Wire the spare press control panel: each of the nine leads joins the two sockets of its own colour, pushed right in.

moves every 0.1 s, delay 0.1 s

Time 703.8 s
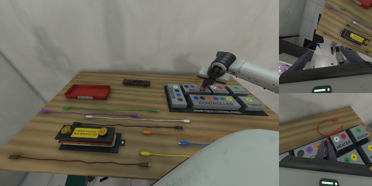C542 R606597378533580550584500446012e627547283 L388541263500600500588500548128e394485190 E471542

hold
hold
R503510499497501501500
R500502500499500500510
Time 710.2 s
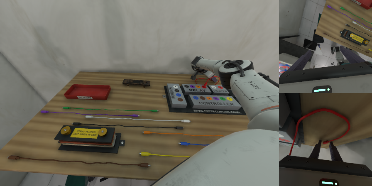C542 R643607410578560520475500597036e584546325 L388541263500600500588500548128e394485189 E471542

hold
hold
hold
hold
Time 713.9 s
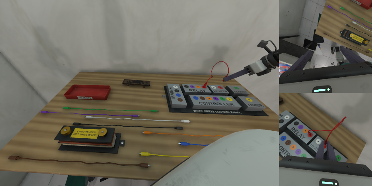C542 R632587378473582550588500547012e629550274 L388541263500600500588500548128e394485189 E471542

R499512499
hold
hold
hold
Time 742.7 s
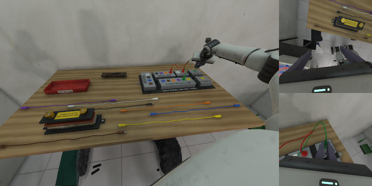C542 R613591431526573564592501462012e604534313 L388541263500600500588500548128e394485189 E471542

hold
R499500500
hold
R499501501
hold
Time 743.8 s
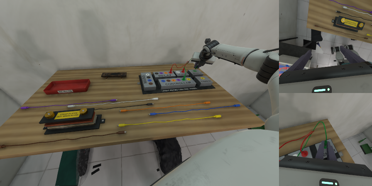C542 R612592431526573564592501462012e603534314 L388541263500600500588500548128e394485189 E471542

R500508500
R500508500
R501508499499500500500
R502508499
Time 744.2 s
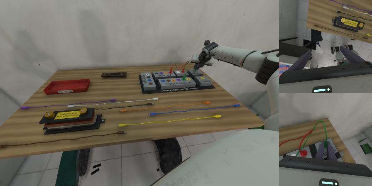C542 R613595431526573564592501462012e603535314 L388541263500600500588500548128e394485189 E471542

R502509499498500500500
R503513499
R503515499497501500500
R504517499
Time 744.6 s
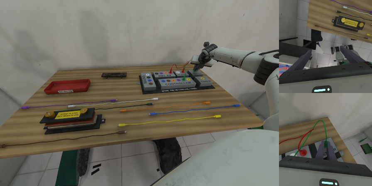C542 R613596431525573564592501462012e603536315 L388541263500600500588500548128e394485190 E471542

R505520499496500500500
R506521498
R506517498496501500500
hold
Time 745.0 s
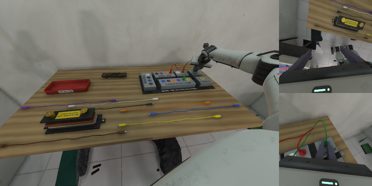C542 R613598432525573563593501462012e602537316 L388542263500600500588500548128e394485190 E471542

hold
R502509500498500500500
R499502502500500500510
R499500502
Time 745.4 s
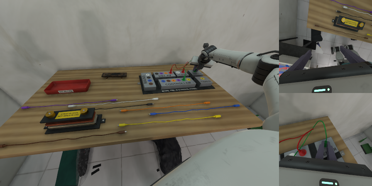C542 R613598432526573563593501462012e602536315 L388541263500600500588500548128e394485190 E471542

R499500502
hold
R499498498
R497491492
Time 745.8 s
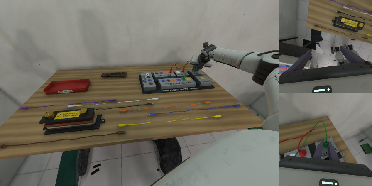C542 R612598431526573563592501462022e602536315 L388541263500600500588500548128e394485189 E471542

R494481484500499500514
R490471475499498499500
R487465469498497498500
R483464466497493496500
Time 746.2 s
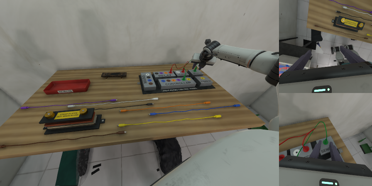C542 R610590425525573563593500463036e609534309 L388541263500600500588500548128e394485189 E471542

R481465467495489493500
R478471470493486492500
R474477474492485491500
R471483476492485490500
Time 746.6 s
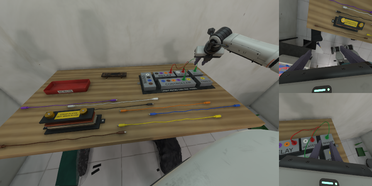C542 R601575411522575563597489478036e617534300 L388541263500600500588500548128e394485189 E471542

R467487478492485491500
R464491481492485491500
R462495484492485491500e491489509
R461498485492485491500
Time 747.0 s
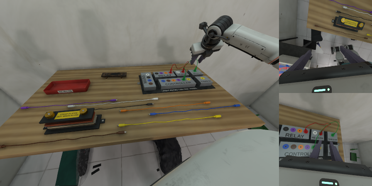C542 R587569401520579559597474502036e616533301 L388541263500600500588500548128e394485189 E471542

R461499486493485491500
R461501486493485491500
R461501486492485491500
R461500487492485491500
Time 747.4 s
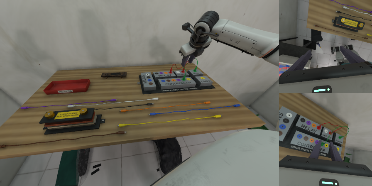C542 R570568394518582554588462527036e611528306 L388541263500600500588500548128e394485189 E471542

R461500487493485491500e481486514
R461500486493485492500e479485514
R461500487493485492500e477486514
R461500487493485491500
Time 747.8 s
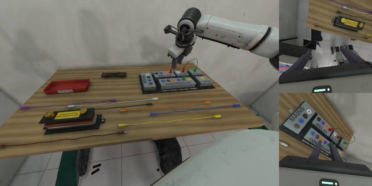C542 R553568388518585549573455551036e602522313 L388541263500600500588500548128e394485189 E471542

R461500487493485491500
R461500486493485491500
R461500486493485491500
R460500487493485491500
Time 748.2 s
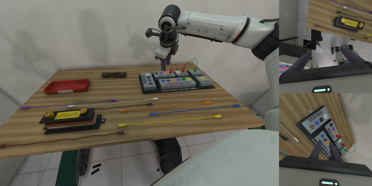C542 R536568382519587545552452571036e590517319 L388541263500600500588500548128e394485189 E471542

R460500487493485492500
R461501486493485491500
R462501486493485491500e461489506
R461500487493485491500
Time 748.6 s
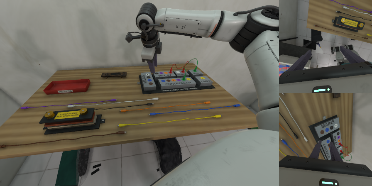C542 R518568376522589540527455585036e574513324 L388541263500600500588500548128e394485189 E471542

R461499487493485491500
R461500487493485492500
R461500487493485492500
R461500486493485491500
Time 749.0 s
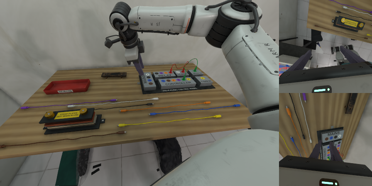C542 R501568370526590535501463593036e555510325 L388541263500600500588500548128e394485189 E471542

R460501486493485491500
R461503487494485491500
R462506487494485491500
R464511487493485491500
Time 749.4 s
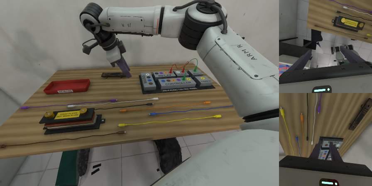C542 R483568364531589532475475593036e535511322 L388541263500600500588500548128e394485189 E471542

R465517488493485492500
R469526490494485492500
R473534492494486491500
R478542493495488493500
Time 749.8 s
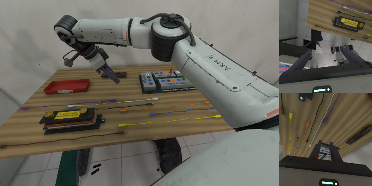C542 R468576358536588530451490587036e516517316 L388541263500600500588500548128e394485189 E471542

R484545495496490495500
R490540497
R493531498500498499500
R496516499500499500500
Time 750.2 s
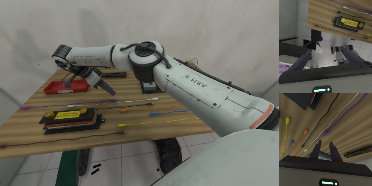C542 R461595355540587530439500580036e504529310 L388541263500600500588500548128e394485189 E471542

R498505500
hold
hold
hold
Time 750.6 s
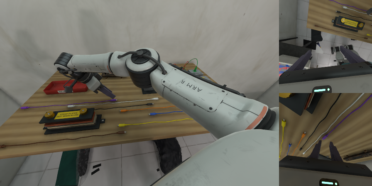C542 R460599355540587530439501579036e503532310 L388541263500600500588500548128e394485189 E471542

hold
R501499500
hold
R501500500
hold
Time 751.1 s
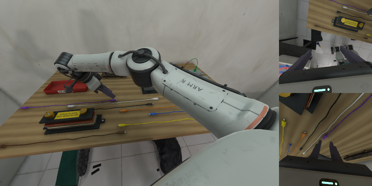C542 R460599355540587530439500579036e503532310 L388541263500600500588500548128e394485189 E471542

hold
hold
R500511499
R500522499501500500500
R500524500
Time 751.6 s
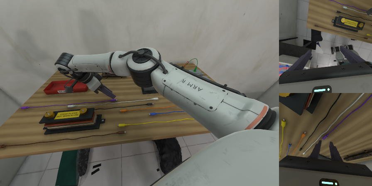C542 R460600355540587530439500579036e504533310 L388541263500600500588500548128e394485189 E471542

R499518500
R499510500
hold
hold
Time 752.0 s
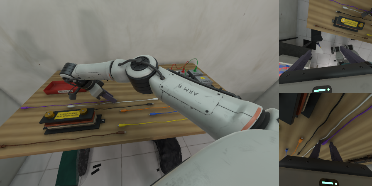C542 R460608355540586531439500579036e503537310 L388541263500600500588500548128e394485189 E471542

R500503500499500501464
hold
hold
hold
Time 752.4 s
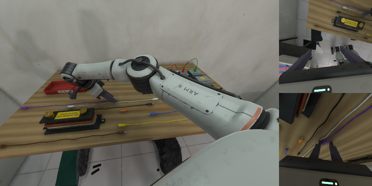C542 R460608355540587530439500579036e503537310 L388541263500600500588500548128e394485189 E471542

hold
hold
hold
hold
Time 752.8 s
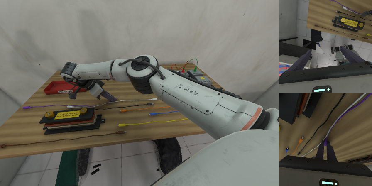C542 R460608355540587530439500579012e503537310 L388541263500600500588500548128e394485189 E471542

R502493502
R506481504501501502500
R513469506502505505500
R519465506503508508500
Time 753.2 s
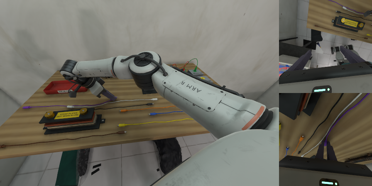C542 R461604356539587531439499579012e506533312 L388541263500600500588500548128e394485189 E471542

R523470507503510511500
R524477508503511513500
R525483508503512513500
R527487509504512513500
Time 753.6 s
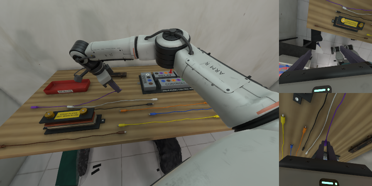C542 R470591359528591531452485587012e524522322 L388541263500600500588500548128e394485189 E471542

R529491510504512513500
R530493510503512513500
R530495510504512513500e550495504
R529497510504511513500
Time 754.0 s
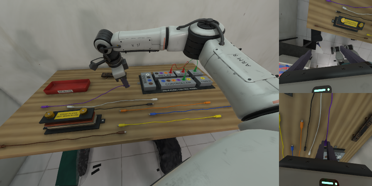C542 R483586363515593532473472592012e547519327 L388541263500600500588500548128e394485189 E471542

R530498510504511513500
R530499510503512513500
R530498510504512513500
R530498510504512513500
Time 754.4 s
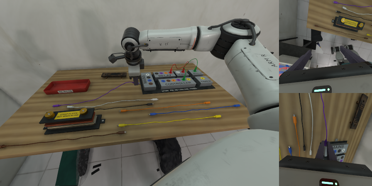C542 R496585368502593537497463593012e568520327 L388541263500600500588500548128e394485189 E471542

R530498510504511513500
R530498510504511513500
R530498510504512513500
R530498510504512513500
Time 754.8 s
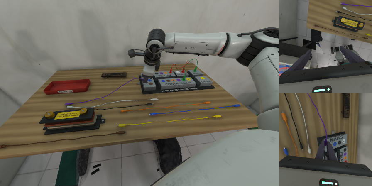C542 R510584372490590543521459589012e588524321 L388541263500600500588500548128e394485189 E471542

R530499510504512513500
R530499510504512513500
R529498510505511513500
R529498510505511514500
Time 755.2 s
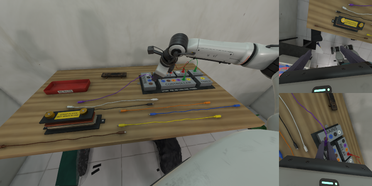C542 R523584377481584551545461580012e605531312 L388541263500600500588500548128e394485189 E471542

R530498510504512514500
R530498510504512513500
R530498510504511513500
R530498510505511513500
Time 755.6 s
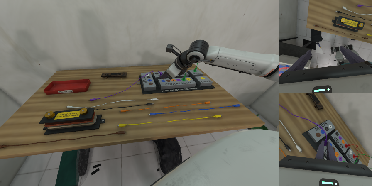C542 R536583381474575561566468568012e617536300 L388541263500600500588500548128e394485189 E471542

R530498511505512513500
R529499511504512514500
R529498511504512514500e511510475
R530499511504512513500e510511477
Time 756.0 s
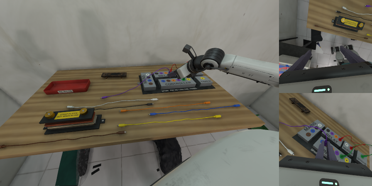C542 R549582386471565571582479553012e624539288 L388541263500600500588500548128e394485189 E471542

R530500512505512513500
R531503513505511513500
R529511517503509511500
R525518521502507508500
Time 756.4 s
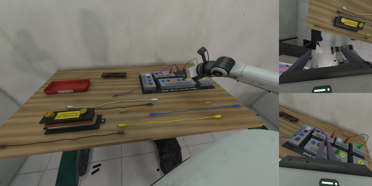C542 R563582391472554580593495536012e628543279 L388541263500600500588500548128e394485189 E471542

R516522515502504504500
R507521507501502501500
R501512502
hold
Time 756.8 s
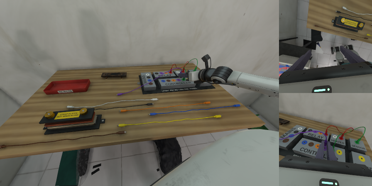C542 R570591398474550583596501530012e628543280 L388541263500600500588500548128e394485189 E471542

hold
R500500500
R500501500
R500504501
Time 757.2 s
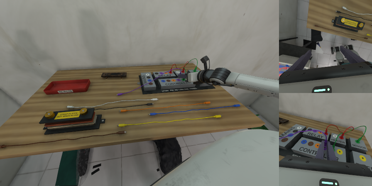C542 R570592398474550583596501529012e628543280 L388541263500600500588500548128e394485189 E471542

R500507501
R500508501
R500508500
R501508500499500500500
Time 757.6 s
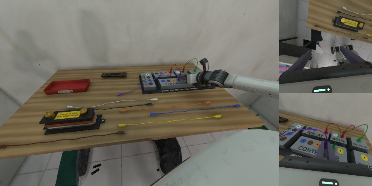C542 R570595398474550583596501529012e627543281 L388541263500600500588500548128e394485189 E471542

R502509499498500500500
R503513499
R503515500497501499500
R503515499
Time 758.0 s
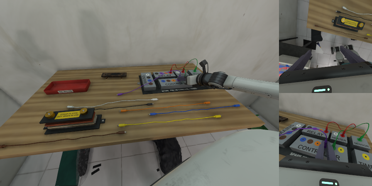C542 R570597398473550583595502530012e627543282 L388541263500600500588500548128e394485189 E471542

R503516499496501499500
R504519499495501499500
R505522498494501498500
R505523498
